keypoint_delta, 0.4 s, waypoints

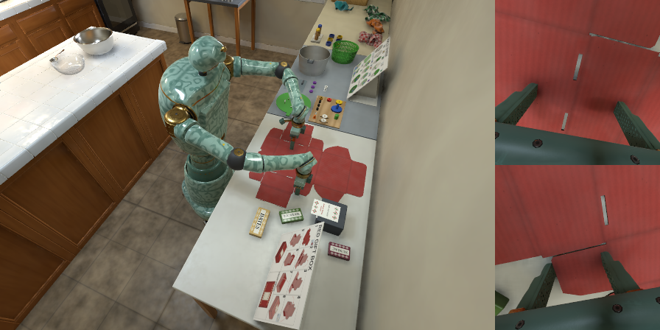R 245 1016 670, 3 100 5, 38 -6 92, 66. L 260 1016 983, 1 100 0, 37 0 93, 109. Base. Camera 1030, -1 78 62, 100 1 0

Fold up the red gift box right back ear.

R507470511500501504495501497 L500516499503499506497502499 B500501500
